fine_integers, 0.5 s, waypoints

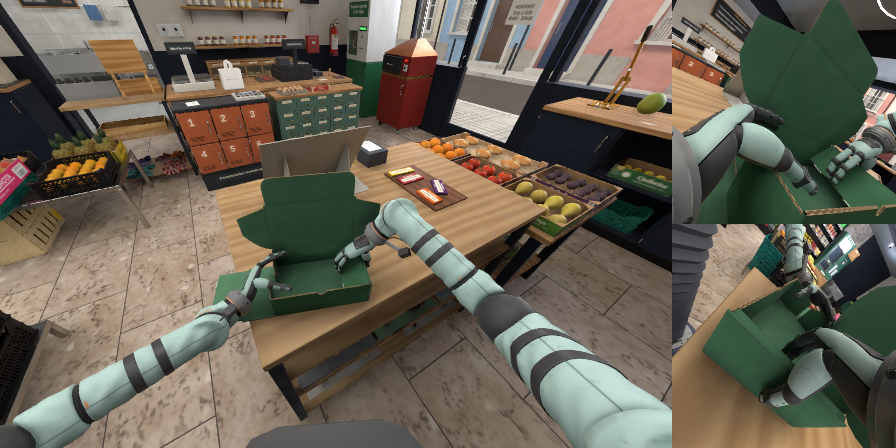R 502 -78 900, -1 5 -100, -12 99 5, 55, tips 13 5 104, 17 73 105, 3 73 106. L 480 101 935, 24 -96 -10, -95 -22 -21, 81, tips 14 10 102, 18 -89 104, 3 -90 105. Base. Camera 122 -5 1417, 74 -5 -67, -6 -100 1
50222,-7770,89960,1933,-31275,-813,5540,1283,502,10406,1709,7301,10528,338,7301,10586,48038,10135,93452,13791,-13369,14706,8060,1411,1021,10218,1767,-8917,10408,322,-8972,10510,0,0,0

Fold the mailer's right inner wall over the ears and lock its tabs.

50383,-8185,89679,1944,-31252,-825,4728,1283,1202,10406,1765,7037,10527,335,7124,10473,48014,10052,92934,13756,-13166,14714,8060,915,1135,10153,1763,-8927,10404,-89,-8924,10512,9,4,3
